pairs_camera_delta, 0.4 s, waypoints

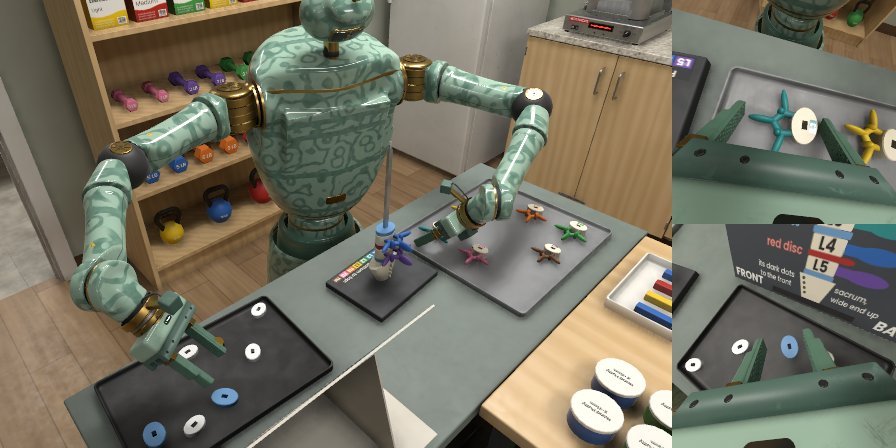R -204 229 814, 68 65 34, -14 57 -81, 51. L 241 20 1229, -45 32 83, 73 -40 55, 102. Base. Camera 1503, -1 -81 -58

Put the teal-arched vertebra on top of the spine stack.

R: position x=+0 y=+0 z=+0 | L: position x=+0 y=+2 z=+1 rotation rx=+0.2 ry=+0.5 rz=+0.7 grip=-25 | base forward=+0 left=+0 turn_left=+0.0
